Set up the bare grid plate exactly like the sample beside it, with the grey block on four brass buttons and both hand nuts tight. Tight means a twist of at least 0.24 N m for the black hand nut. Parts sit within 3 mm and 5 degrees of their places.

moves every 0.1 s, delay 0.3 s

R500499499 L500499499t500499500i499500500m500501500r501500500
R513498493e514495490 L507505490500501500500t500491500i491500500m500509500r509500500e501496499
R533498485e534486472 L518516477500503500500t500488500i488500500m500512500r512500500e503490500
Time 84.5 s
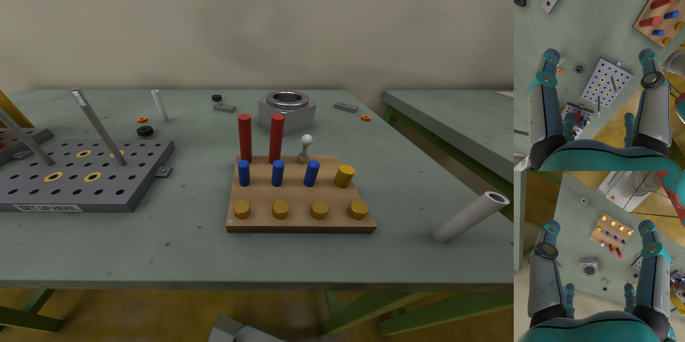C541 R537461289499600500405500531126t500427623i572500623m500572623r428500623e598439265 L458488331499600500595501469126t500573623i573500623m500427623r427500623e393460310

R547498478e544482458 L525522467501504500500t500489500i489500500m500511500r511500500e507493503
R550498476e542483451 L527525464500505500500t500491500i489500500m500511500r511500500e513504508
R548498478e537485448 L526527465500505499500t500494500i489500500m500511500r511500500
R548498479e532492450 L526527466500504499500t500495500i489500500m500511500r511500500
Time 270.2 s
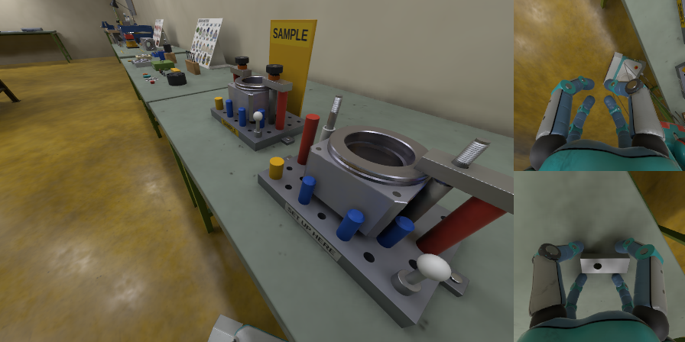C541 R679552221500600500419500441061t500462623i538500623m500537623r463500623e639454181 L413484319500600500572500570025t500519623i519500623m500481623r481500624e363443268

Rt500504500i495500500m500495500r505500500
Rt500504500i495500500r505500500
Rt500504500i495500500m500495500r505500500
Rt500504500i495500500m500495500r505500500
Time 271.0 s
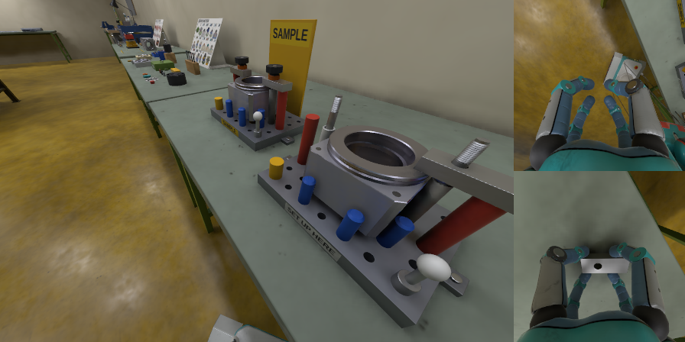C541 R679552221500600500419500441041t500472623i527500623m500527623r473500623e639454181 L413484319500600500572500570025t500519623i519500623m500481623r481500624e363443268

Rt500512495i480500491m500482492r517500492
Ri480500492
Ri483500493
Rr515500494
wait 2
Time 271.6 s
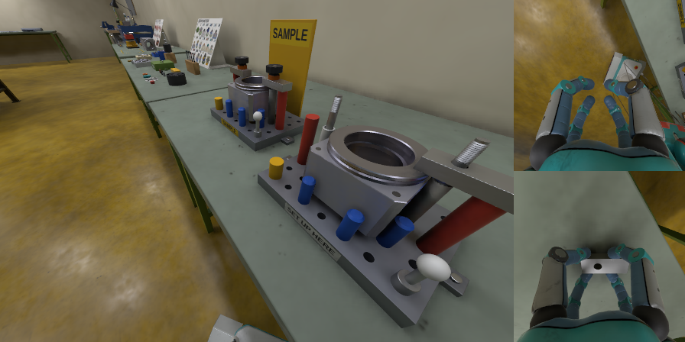C541 R679552221500600500419500441035t500475622i525500622m500524622r477500622e639454181 L413484319500600500572500570025t500519623i519500623m500481623r481500624e363443268

R499483500
R495470502500502500500
R479472511500509500500
R464479520500517500500t500511496i482500493r516500493
R457484525500520499500t500513495i480500492m500481492r518500492
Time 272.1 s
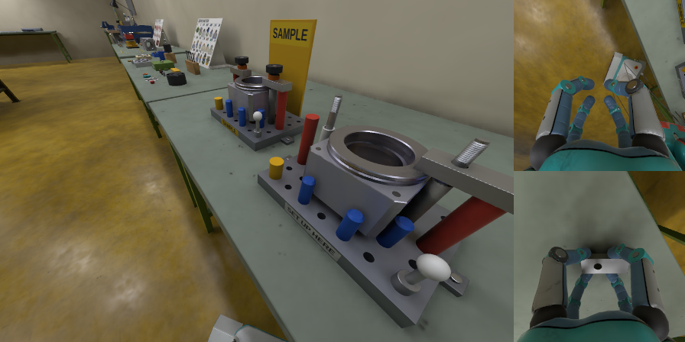C541 R679550221500600500419500441035t500475622i525500622m500524622r477500622e638453180 L413484319500600500572500570025t500519623i519500623m500481623r481500624e363443268

R455486525500520499500t500514494i478500490m501479490r521500490
R455487525500520500500t500515493i477500489m501478489r522500489
R456487525500521501500
R455488525500521500500
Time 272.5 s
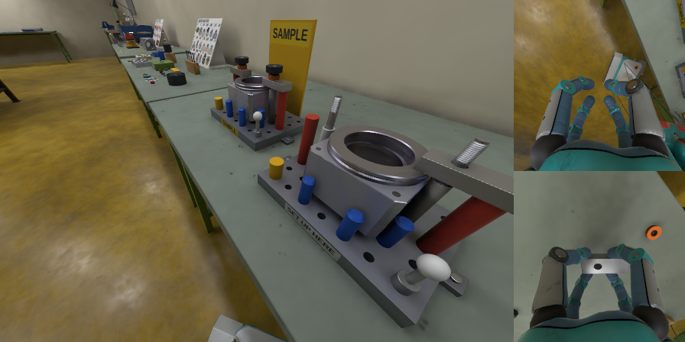C541 R666541229500600500408500460035t500475622i525500622m500524622r477500622e635447177 L413484319500600500572500570025t500519623i519500623m500481623r481500624e363443268

R455487525500521500500
R456487525500521500500
R456487524500521500500
R456487524500520500500
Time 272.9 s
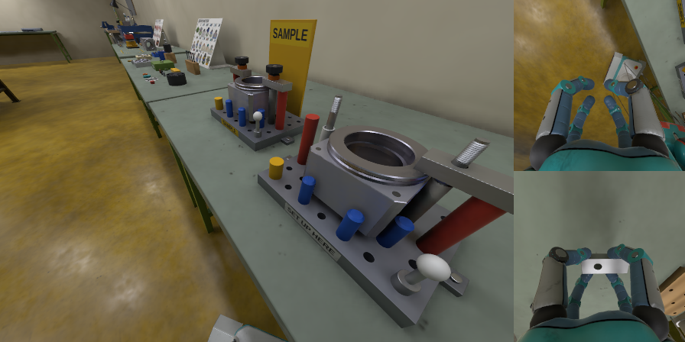C541 R646536240501600500401501489034t500476622i524500622m500523622r477500622e636447178 L413484319500600500572500570025t500519623i519500623m500481623r481500624e363443268

R455487525500520501500
R455488525500521501500
R456488525501521500500e506512537
R456487525501521500500e503512543
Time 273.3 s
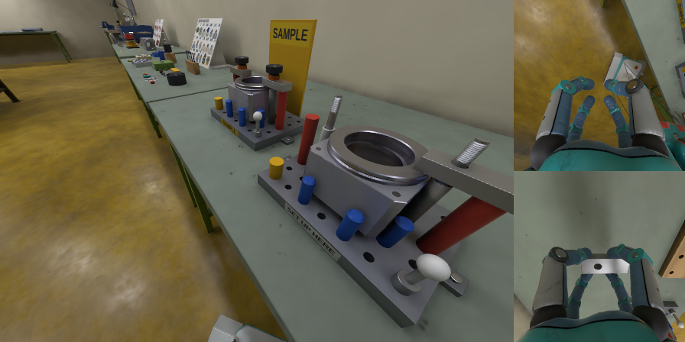C541 R626531251501600500402501520034t500476622i524500622m500523622r477500622e639451185 L413484319500600500572500570025t500519623i519500623m500481623r481500624e363443268

R455487525500521500500
R455488524500521501500
R456487525500520501500
R456487525500520500500
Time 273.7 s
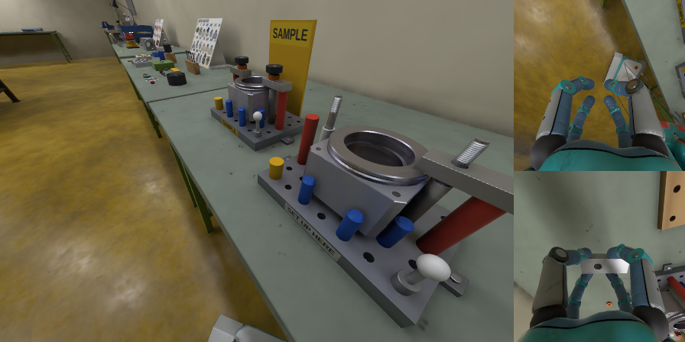C541 R607527262501600500413500549034t500476622i524500622m500523622r477500622e642457201 L413484319500600500572500570025t500519623i519500623m500481623r481500624e363443268

R455487525500521500500
R455487525501521500500
R455487524501520500500e476499548
R455487524500520501500
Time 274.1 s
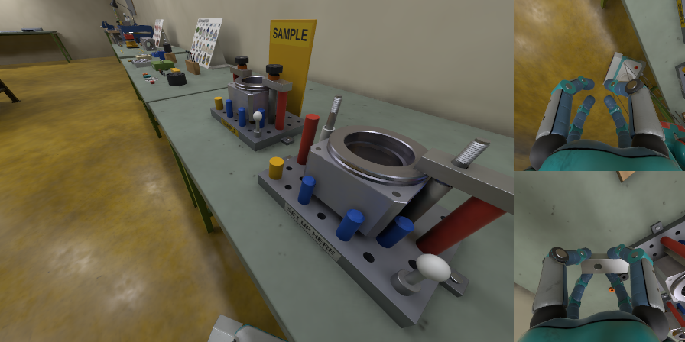C541 R587522273500600500432500573034t500476622i524500622m500523622r477500622e639464224 L413484319500600500572500570025t500519623i519500623m500481623r481500624e363443268

R456487524500521501500
R456487525501521500500
R455488525501520500500
R455488524500520500500
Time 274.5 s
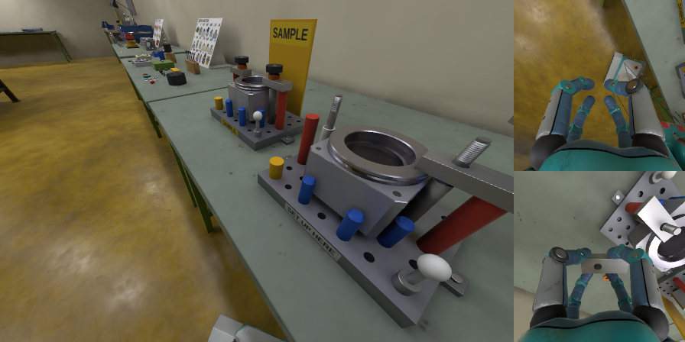C541 R567517285500600500458500591034t500476622i524500622m500523622r477500622e628464246 L413484319500600500572500570025t500519623i519500623m500481623r481500624e363443268

R455487524500520500500t500514494i477499489m501478489r521499490
R455487524501520501500
R458488523501519501500i477499489m501478489r521499490
R470493517500514500500i477499489m501478489r521499490
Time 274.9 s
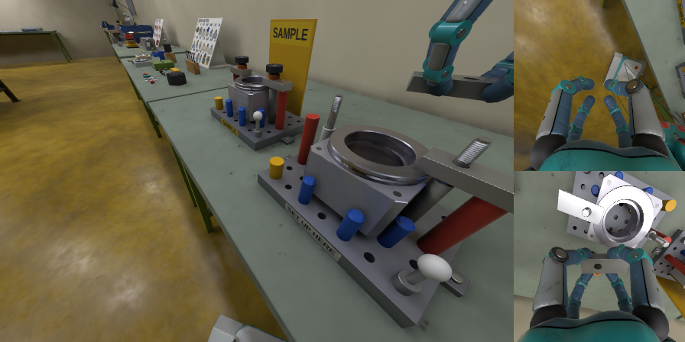C541 R547512296500600500488500599034t500476622i524500622m500523622r477500622e611463263 L413484319500600500572500570025t500519623i519500623m500481623r481500624e363443268

R483500509500508500500i477499489m501478489r521499490e483497507
R493503503i477499489m501478489r521499490
R499502500i477499489m501478489r521499490
R500501499501500500500i477499489m501478489r521499490
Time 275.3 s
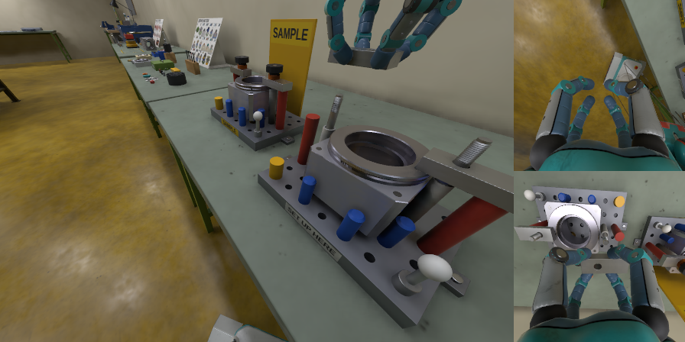C541 R530509306500600499515501599034t500476622i524500622m500523622r477500622e594460273 L413484319500600500572500570025t500519623i519500623m500481623r481500624e363443268

Ri477499489m501478489r521499490
Ri477499489m501478489r521499490
Ri477499489m502478489r521499490
Ri477499489m502478489r521499490
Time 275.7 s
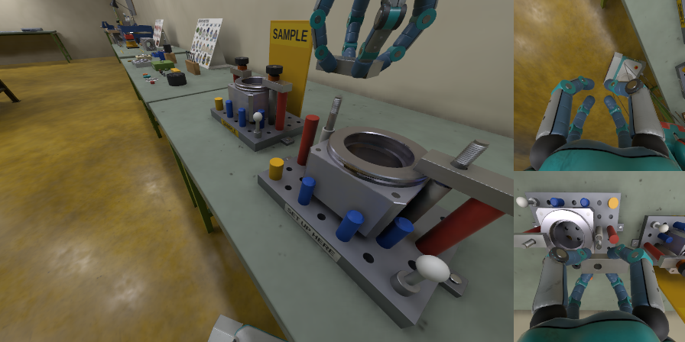C541 R528511307500600500518500598034t500476622i524500622m500523622r477500622e592461273 L413484319500600500572500570025t500519623i519500623m500481623r481500624e363443268

Ri477499489m502478489r521499490
R499499499i477499489m502478489r521499490
R495503497m502478489r521499490
R492507495m502478489r521499490
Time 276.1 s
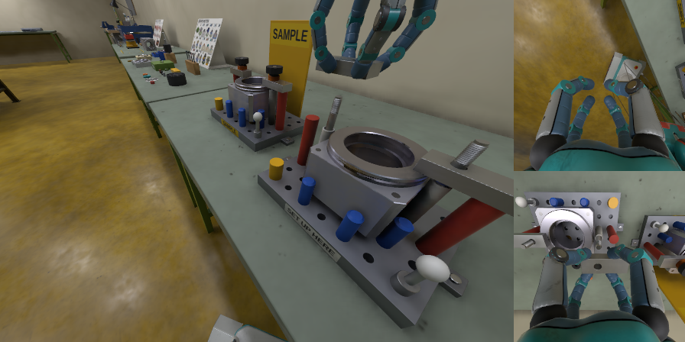C541 R528511307500600500518500598034t500476622i524500622m500523622r477500622e592461273 L413484319500600500572500570025t500519623i519500623m500481623r481500624e363443268

R493508495m502478489r521499490
R496506497m502478489r521499490
R498503498i477499490m502478489r521499490
R500501499i477499490m502478489r521499490
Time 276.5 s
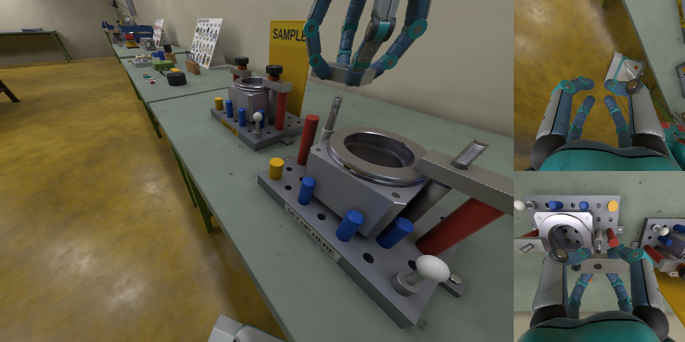C541 R526513306500600500518500598034t500476622i524500622m500523622r477500622e591462274 L413484319500600500572500570025t500519623i519500623m500481623r481500624e363443268

R500500500i477499490m502478489r521499490
R500500500i477499489m502478489r521499490
Ri477499489m502478489r521499490
R501499499i477499489m502478489r521499490
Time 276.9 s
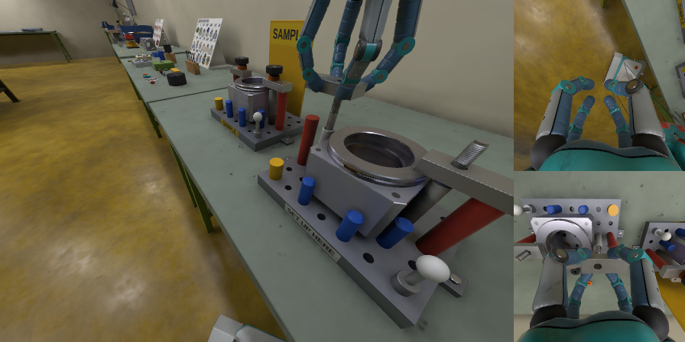C541 R525516305500600500518500598034t500476622i524500623m500523622r477500622e590464274 L413484319500600500572500570025t500519623i519500623m500481623r481500624e363443268

R501499499i477499489m502478489r521499490
R500499499i477499489m502478489r521499490
R499499499i477499489m502478489r521499490
R499500499i477499489m502478489r521499490
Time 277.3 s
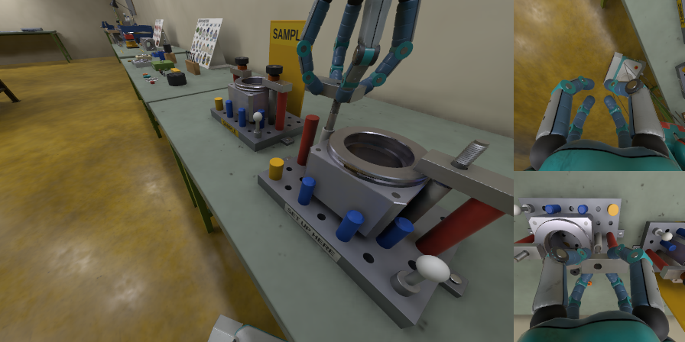C541 R525517305500600500518500598034t500476622i524500623m500523622r477500622e591464274 L413484319500600500572500570025t500519623i519500623m500481623r481500624e363443268

Ri477499489m502478489r521499490
Ri477499489m502478489r521499490
Ri477499489m502478489r521499490
Ri477499489m502478489r521499490
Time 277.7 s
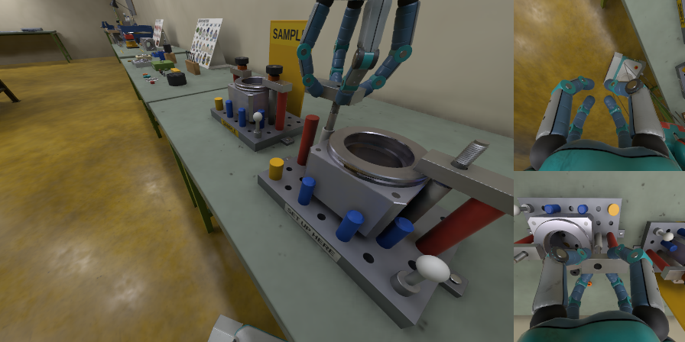C541 R525518305500600500518500598034t500476622i524500623m500523622r477500622e591464274 L413484319500600500572500570025t500519623i519500623m500481623r481500624e363443268

Ri477499489m502478489r521499490
Ri477499489m502478489r521499490
Ri477499489m502478489r521499490
R499497499i477499489m502478489r521499490
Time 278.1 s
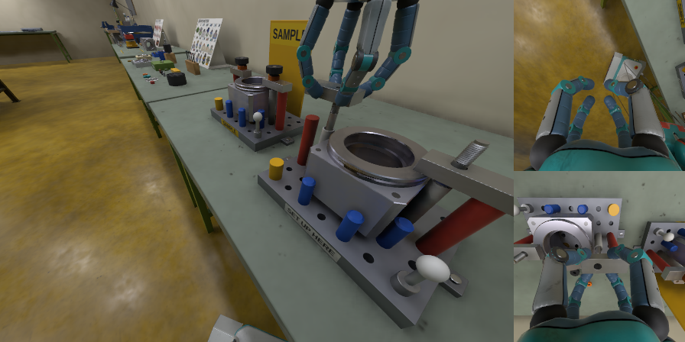C541 R525518305500600500518500598034t500476622i524500623m500523622r477500622e590465274 L413484319500600500572500570025t500519623i519500623m500481623r481500624e363443268

Ri477499489m502478489r521499490
Ri477499489m502478489r521499490
Ri477499489m502478489r521499490
Ri477499489m502478489r521499490
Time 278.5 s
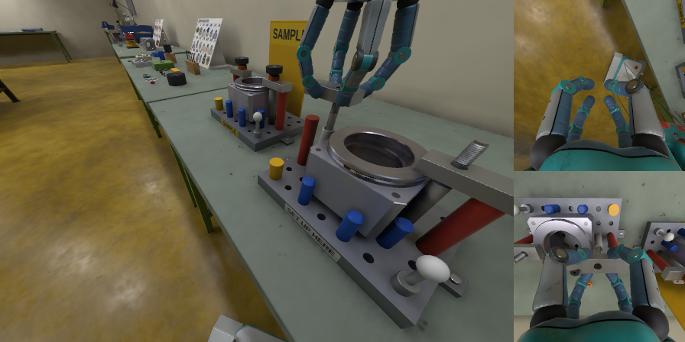C541 R525518305500600500518500598034t500476622i524500623m500523622r477500622e590465274 L413484319500600500572500570025t500519623i519500623m500481623r481500624e363443268

R499501498i477499489m502478489r521499490
R499508498i477499489m502478488r521499490
R499513498500499501500i477499489m502478488r521499490
R499514498i477499489m502478488r521499490
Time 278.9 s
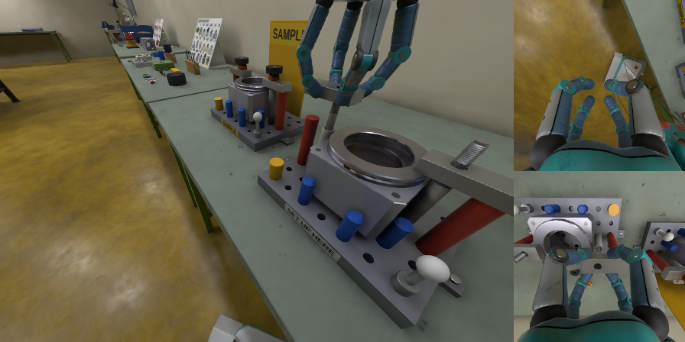C541 R525518305500600500518500598034t500476622i524500623m500523622r477500622e590464274 L413484319500600500572500570025t500519623i519500623m500481623r481500624e363443268

R499512498500500500500i477499489m502478489r521499490
R499513498i477499489m502478489r521499490
R498511499
hold
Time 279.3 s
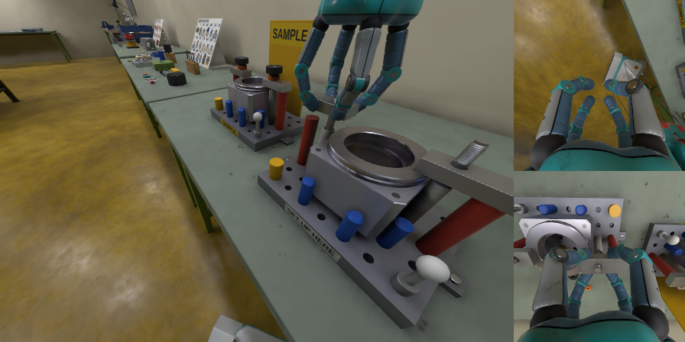C541 R525522305499600501517500599034t500476622i524500623m500523622r477500622e591467274 L413484319500600500572500570025t500519623i519500623m500481623r481500624e363443268

R499498498
hold
hold
R499497498500502500500
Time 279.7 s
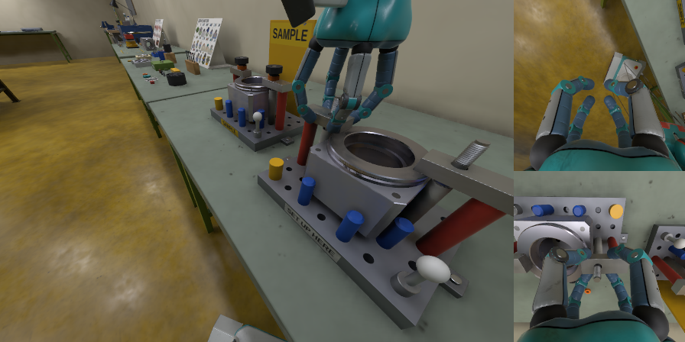C541 R525526305500600500517500598034t500476622i524500623m500523622r477500622e590469274 L413484319500600500572500570025t500519623i519500623m500481623r481500624e363443268

R499497498500503500500
hold
R499498498
hold
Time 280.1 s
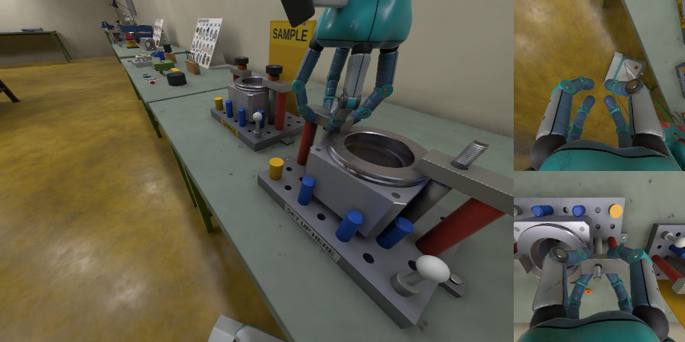C541 R525526305500600500519500598034t500476622i524500623m500523622r477500622e591470274 L413484319500600500572500570025t500519623i519500623m500481623r481500624e363443268

hold
Rt500507497i488500495m500488495r512500495
Rt500499500i499500500m500499500r501500500
R499497498t500498500i501500500m500501500r499500500
Rt500497500i503500500m500503500r497500500
R499495498t500497500i503500500m500503500r497500500
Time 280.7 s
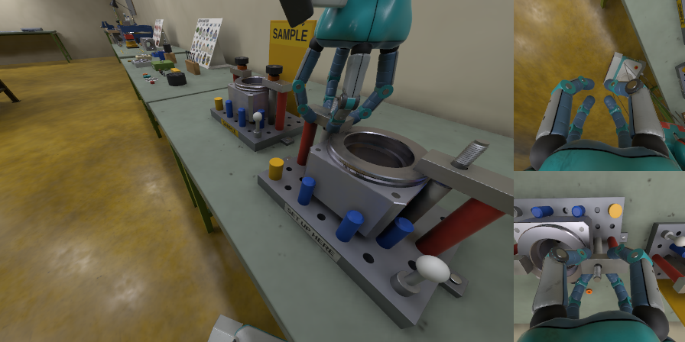C541 R525526305500600500520500598034t500476622i524500623m500523622r477500622e591470274 L413484319500600500572500570025t500519623i519500623m500481623r481500624e363443268

R499491499t500493500i509500500m500508500r492500500
R499478499t500494501m500508500r491500500
R500467499t500495501m500508500r491500500
R501475499i503500500m500504500r496500500
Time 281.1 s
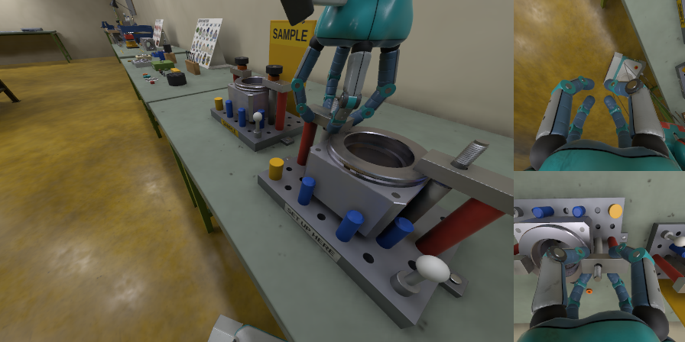C541 R525526305500600500520500598041t500472622i527500623m500527623r473500623e591469274 L413484319500600500572500570025t500519623i519500623m500481623r481500624e363443268

Rm500501500r499500500
R500498500t500499500
hold
hold
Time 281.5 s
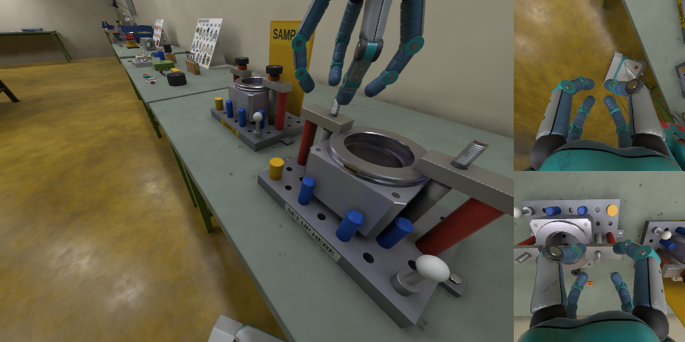C541 R525516305500600500520500598055t500466623i534500623m500535623r464500623e591464274 L413484319500600500572500570025t500519623i519500623m500481623r481500624e363443268

hold
Rt500498501i503500501m500502501r497500501
Rt500489503i514500502m500511503r485500502
Rt500479503i536500500m500524503r462500499
Rt500469500i548500492m500532500r449500490
Rt500472497i543500488m500528497r454500484
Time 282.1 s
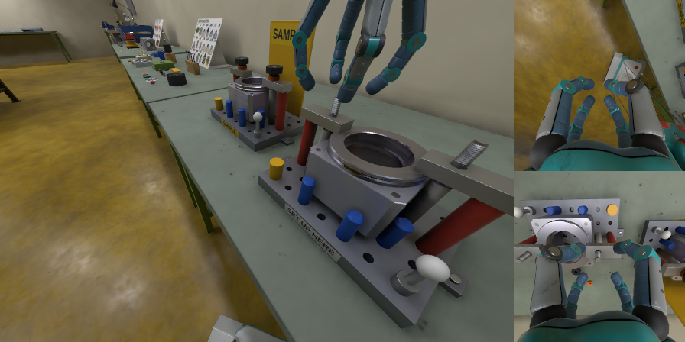C541 R525516305500600500520500598056t500465623i535500623m500535623r464500623e591464274 L413484319500600500572500570025t500519623i519500623m500481623r481500624e363443268

Rt500481497i527500488m500518497r475500488
Ri514500491r489500493
Ri510500493r494500496
Ri507500494r495500496
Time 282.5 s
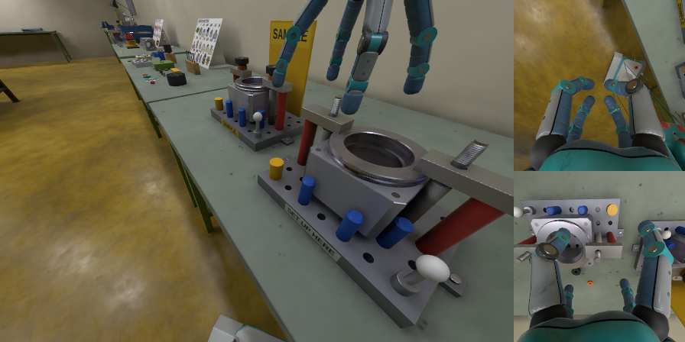C541 R525516305500600500520500598114t500436625i578500620m500564625r418500619e591464274 L413484319500600500572500570025t500519623i519500623m500481623r481500624e363443268

R510501504500503500500t500511500i505500496m500492500
R529506511500509500500t500512500m500488500
R543511517500512500500t500511500e526504489
R547513519500513500500t500508499m500490499
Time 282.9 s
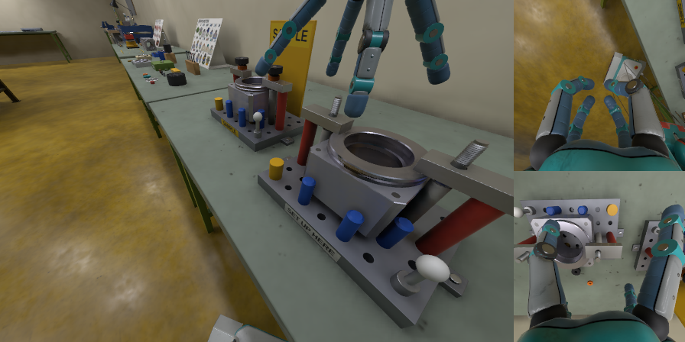C541 R525516305500600500520500598126t500427623i594500610m500573623r405500610e591464274 L413484319500600500572500570025t500519623i519500623m500481623r481500624e363443268

R546513518500513500500t500507500m500490500
R545513518500513500500m500489500
R546514519500513499500t500505500m500489500
R547514519500513499500t500506500m500489500
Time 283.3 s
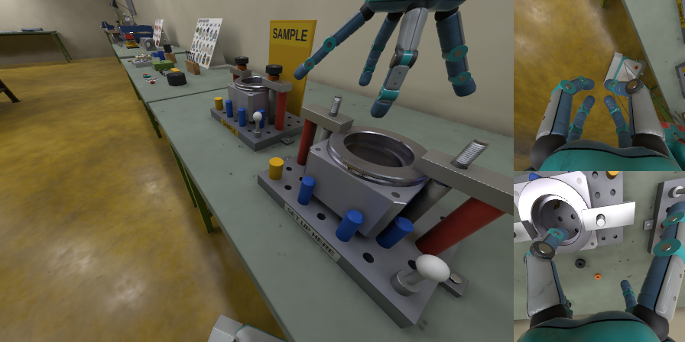C541 R541520312500600500535500594106t500440623i596500608m500560624r407500611e600466270 L413484319500600500572500570025t500519623i519500623m500481623r481500624e363443268

R545516518500513500500t500507500m500489497
R542520516500513500500t500508500m500488493
R532529513500510500500t500508500m500488490
R516540507t500507498m500488490e498519500
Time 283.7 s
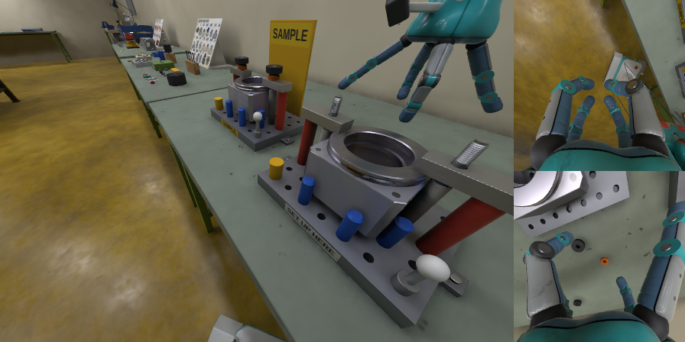C541 R562527320500600500553500585087t500447623i596500608m500548623r407500611e608470265 L413484319500600500572500570025t500519623i519500623m500481623r481500624e363443268

R505537502501501499500t500507496m500489494
R501519499t500509493m500496497
R500504499t500512490m500497499
R499499499t500512491m500498499
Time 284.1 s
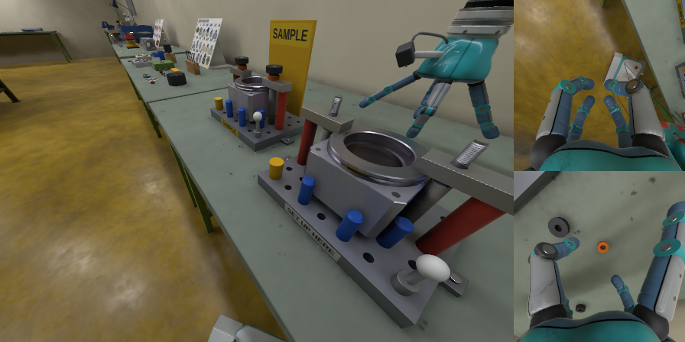C541 R576541326499600499565501576063t500457623i596500608m500533614r407500611e610477264 L413484319500600500572500570025t500519623i519500623m500481623r481500624e363443268

R499499499t500509495m500499500
Rt500501502i499500501m500494498
Rt500493504i501500500m500499500
Rt500498499
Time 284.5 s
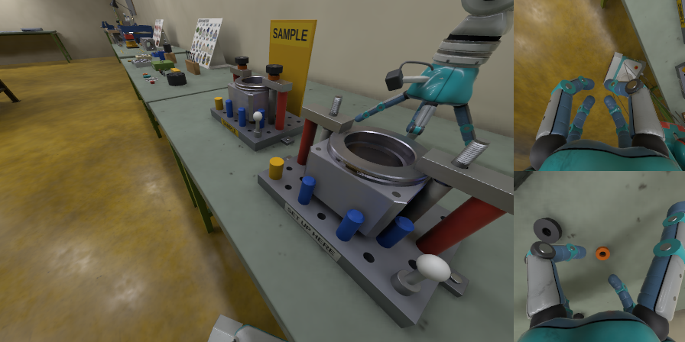C541 R576546326500600500565500576044t500470613i596500608m500527611r407500611e610480264 L413484319500600500572500570025t500519623i519500623m500481623r481500624e363443268

Rt500502497
R499505501
R498517503t500503498
R498523503t500503499r498500498
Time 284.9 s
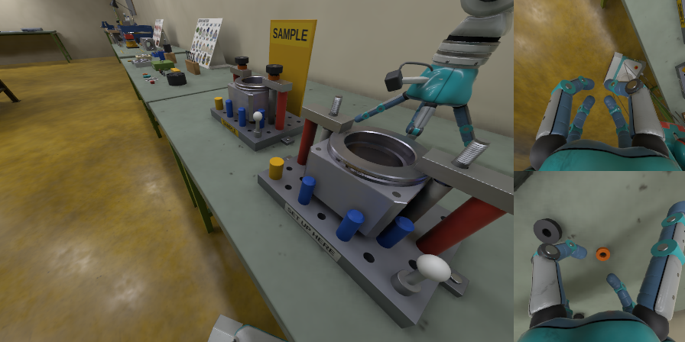C541 R576546326500600500565500576043t500468615i597500608m500525611r407500611e610480264 L413484319500600500572500570025t500519623i519500623m500481623r481500624e363443268

R499518502
R499509500
R500502499r498500498
Rr499500500
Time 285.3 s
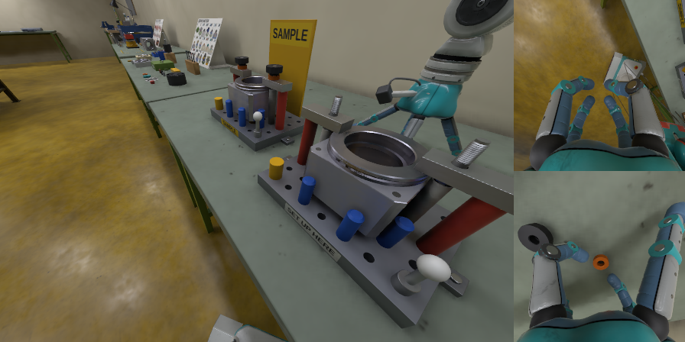C541 R576553327500600500565500576039t500473611i595500609m500525611r407500611e607484264 L413484319500600500572500570025t500519623i519500623m500481623r481500624e363443268

hold
Rr499500499
Rt500505500i501500499m500495500r496500496
hold
